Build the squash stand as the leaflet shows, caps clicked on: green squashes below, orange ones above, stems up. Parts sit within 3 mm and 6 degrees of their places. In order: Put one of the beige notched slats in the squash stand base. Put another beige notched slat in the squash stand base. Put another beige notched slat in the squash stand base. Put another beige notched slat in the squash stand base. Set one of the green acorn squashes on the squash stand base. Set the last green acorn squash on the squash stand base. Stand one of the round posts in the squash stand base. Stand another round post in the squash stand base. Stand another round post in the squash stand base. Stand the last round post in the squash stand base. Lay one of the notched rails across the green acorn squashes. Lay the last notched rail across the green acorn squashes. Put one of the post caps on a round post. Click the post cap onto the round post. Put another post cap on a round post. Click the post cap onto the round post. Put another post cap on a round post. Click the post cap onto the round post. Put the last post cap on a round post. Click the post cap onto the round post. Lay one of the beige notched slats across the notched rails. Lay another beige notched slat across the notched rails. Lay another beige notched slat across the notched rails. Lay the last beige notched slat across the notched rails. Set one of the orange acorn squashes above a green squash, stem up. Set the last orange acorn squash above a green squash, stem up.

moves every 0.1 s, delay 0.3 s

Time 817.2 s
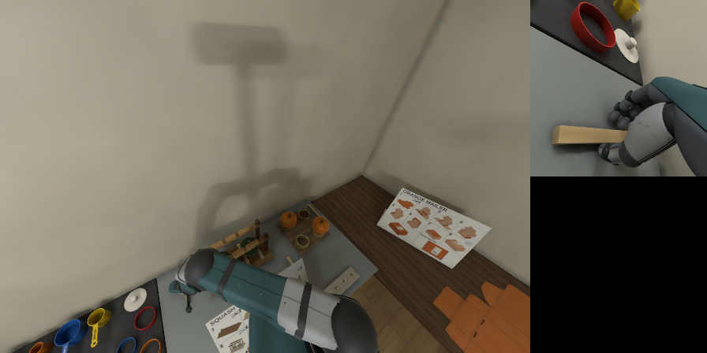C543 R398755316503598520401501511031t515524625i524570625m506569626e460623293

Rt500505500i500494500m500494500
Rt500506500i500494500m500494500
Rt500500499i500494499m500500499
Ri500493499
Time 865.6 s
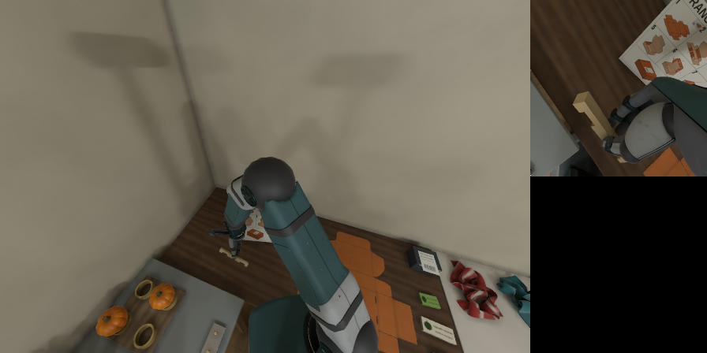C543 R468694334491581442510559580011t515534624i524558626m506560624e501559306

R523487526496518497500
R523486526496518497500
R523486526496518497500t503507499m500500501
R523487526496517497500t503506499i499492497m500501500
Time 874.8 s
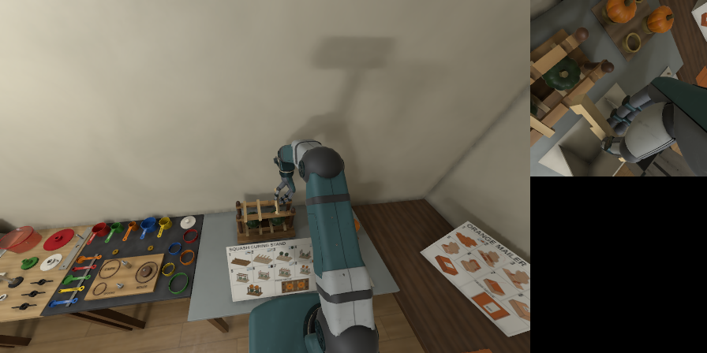C543 R517669388444574464581559496012t515532624i524558626m507561625e532568328

R525512489512486504500t501506498m499498499
R528514488512486503500t502507498i499494498
R530517487513486502500t502508498m500498499
R532520485513487500500t502509497i499493497
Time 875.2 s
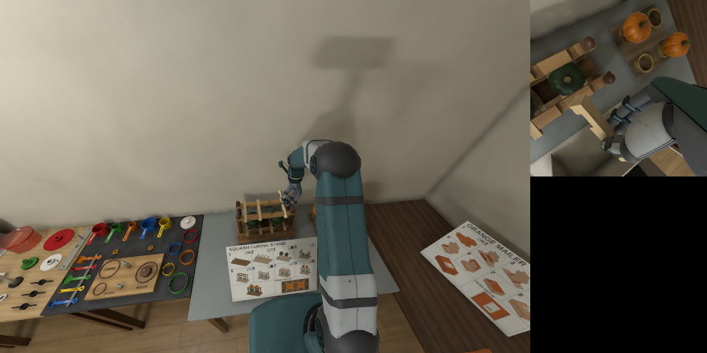C543 R526672385445576465574564522012t515532624i524558626m506560625e537561323

R535522484513487499500i498492497
R537523484513487497500t502510497m500497499
R538526483514487496500t502509498
R539527482513487494500
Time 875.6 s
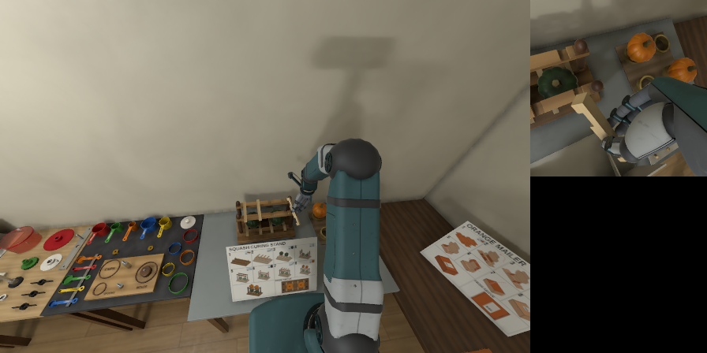C543 R539680379451581468566559547011t515533624i524558626m506559624e543557319

R540528482512488492500
R541530481512489491500
R541531481512489489500
R540531482511489488500
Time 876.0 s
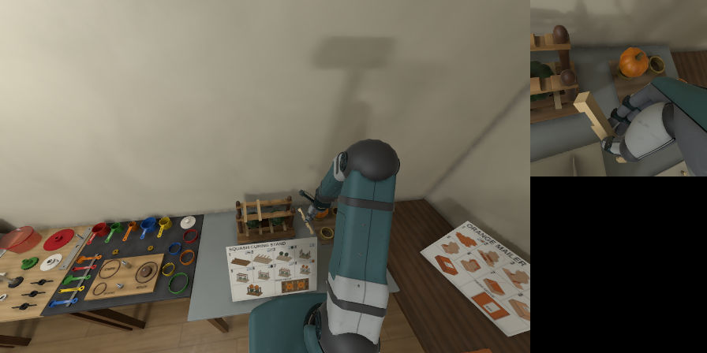C543 R555691372462589476558543569011t515533624i524558626m506559624e551556317

R540532482509490487500
R539533482508490486500
R538533482508491485500
R536533484507491484500
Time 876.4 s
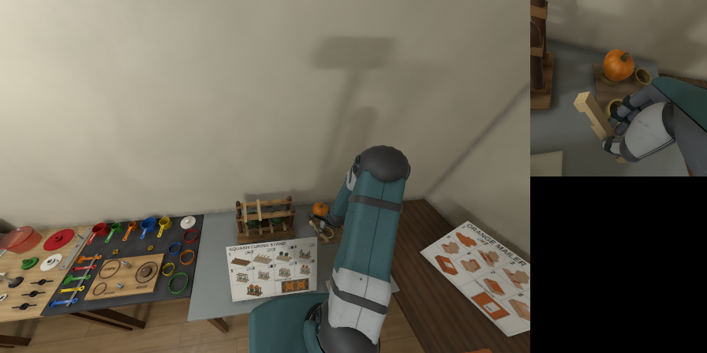C543 R572704365480597486550522583011t515533624i523558626m506559624e561562321

R533533484506491484500
R531533485505492483500
R529532486504492483500
R528532487503492483500
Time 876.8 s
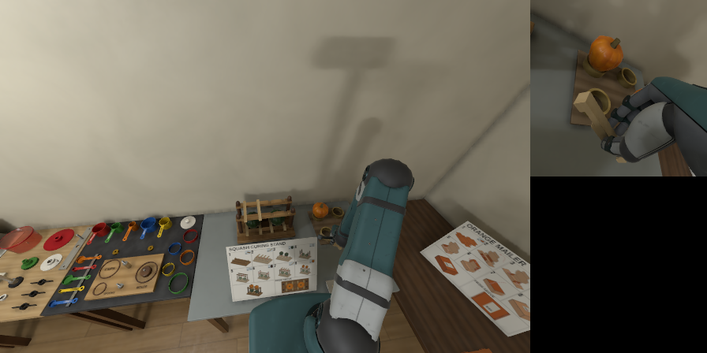C543 R586717359500600494542505590011t515533624i523558626m506559624e573575326

R525533488502493483500
R521533489502493483500
R517531491501493484500
R513529493501495487500
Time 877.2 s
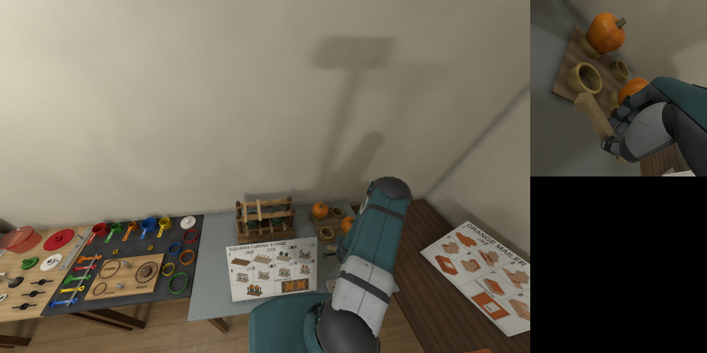C543 R600732353528596502529490595011t515533624i523558626m506559624e584592329

R509527495501498492500
R506524497
R503515499
hold
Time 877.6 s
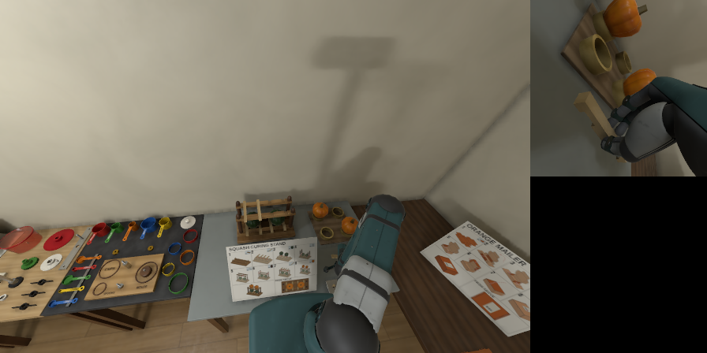C543 R608744349546588506518484597011t515533624i523558626m506558624e590612329

hold
hold
R499505500
R499510500499500501500
R500512500
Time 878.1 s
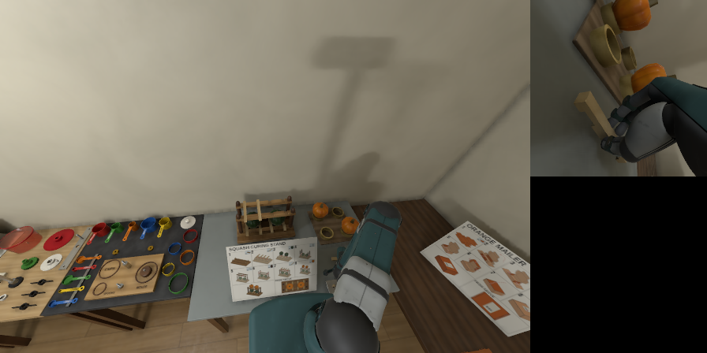C543 R609749349548588507518483597011t515533624i523558626m506559624e592619329

R500510500500500500500
R500506500
hold
hold
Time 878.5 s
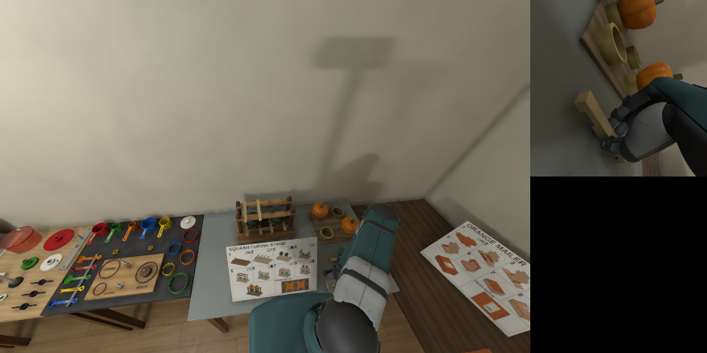C543 R609753349547588506518484597011t515533624i523558626m506559624e592622329

R500500500
Rt501508498i499494498m500499500
Rt500503499i500498499
Rt500499500i500501500m500501500
Rt500497500i500503500m500503500
Rt500495500i500505500m500506500
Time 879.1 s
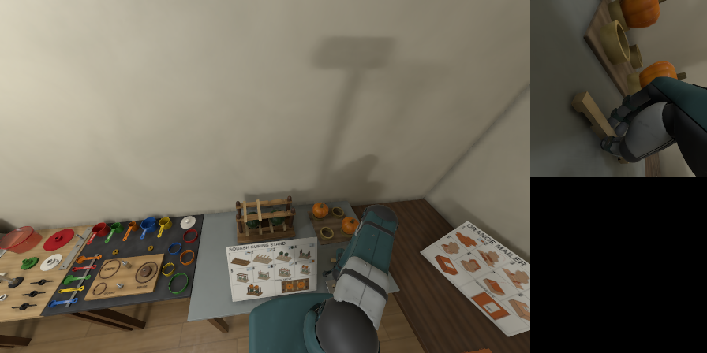C543 R609754349547588506518484597011t515533624i524558626m506559624e592624329

Rt500489500i500513500m500510501
Rt500493500i500510500m500509501
hold
hold
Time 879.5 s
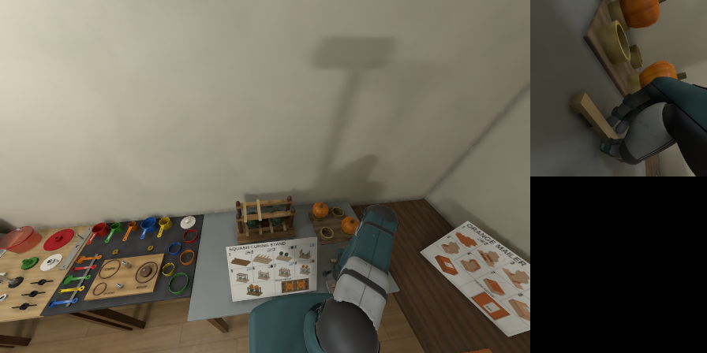C543 R609754349547588506518484597019t515529624i524562626m506563624e592624329

Rm500501500
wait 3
R500494500
R500488500
R500483500
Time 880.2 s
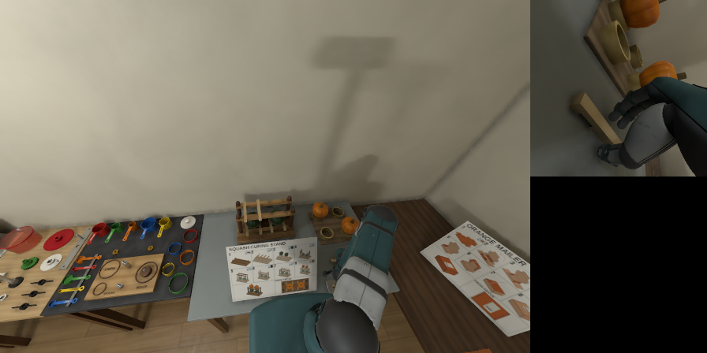C543 R609754349547588506518484597034t515523624i524571626m506571625e592624329

R500482500
R500488500
hold
hold
